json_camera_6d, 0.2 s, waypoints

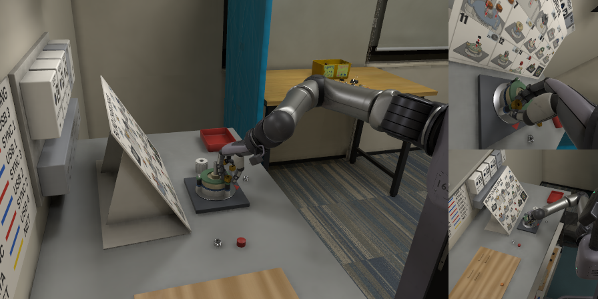R 10 68 949, -14 86 49, -83 -37 41, 14, tips 13 23 105, 20 50 106, 5 48 106, -8 34 55. Base. Camera 546, 4 -90 -43
{"arm": {"position": [0.010, 0.068, 0.949], "rotation": [-0.536, 0.353, -0.767, -0.833, -0.370, 0.412], "gripper": 0.014, "thumb": [0.013, 0.023, 0.105], "index": [0.020, 0.050, 0.106], "middle": [0.005, 0.048, 0.106], "ring": [-0.008, 0.034, 0.055]}, "base": [0.000, 0.000, 0.000]}

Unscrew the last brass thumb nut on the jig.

{"arm": {"position": [0.010, 0.069, 0.949], "rotation": [-0.328, 0.403, -0.854, -0.933, -0.282, 0.225], "gripper": 0.000, "thumb": [0.014, 0.044, 0.098], "index": [0.019, 0.041, 0.102], "middle": [0.004, 0.042, 0.102], "ring": [-0.008, 0.034, 0.053]}, "base": [0.000, 0.000, 0.000]}
